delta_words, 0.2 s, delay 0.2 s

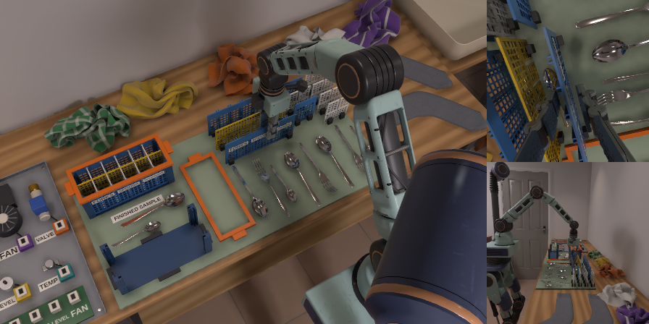R 94 1188 823, 0 100 0, 48 0 -88, 28. Base. Camera 2134, 2 86 51, 100 -2 0

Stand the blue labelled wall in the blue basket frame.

R right 0 close 27 B500500500
